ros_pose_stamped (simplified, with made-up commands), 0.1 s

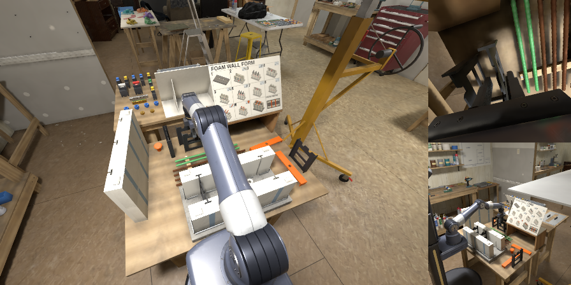R 723 -10 138, 0 0 -100, -100 -1 0, 32. Base. Head -20 47. Camera 17 126 821, 64 -24 -73, -35 -94 0
pose: {position: {x: 0.7228, y: -0.0096, z: 0.1384}, orientation: {x: -0.711, y: 0.703, z: 0.002, w: 0.001}}
gripper: {position: 0.0315}
base: {forward: 0.0000, left: 0.0000, turn_left: 0.000}
head: {pan: -0.355, tilt: 0.819}

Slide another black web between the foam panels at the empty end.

pose: {position: {x: 0.7227, y: -0.0089, z: 0.1346}, orientation: {x: -0.711, y: 0.703, z: 0.002, w: 0.001}}
gripper: {position: 0.0000}
base: {forward: -0.0002, left: 0.0000, turn_left: 0.000}
